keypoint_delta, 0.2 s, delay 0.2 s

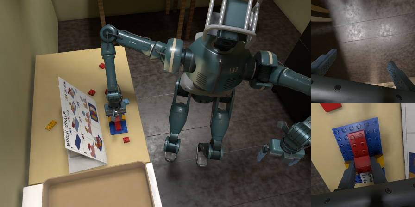R -166 1249 806, 0 100 3, -98 0 -22, 31. L 506 941 427, 0 100 0, 99 0 -16, 110. Base. Camera 1292, 3 81 59, 100 -4 0

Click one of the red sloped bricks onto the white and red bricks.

R500500500515500505486500498 L500500500 B500500500
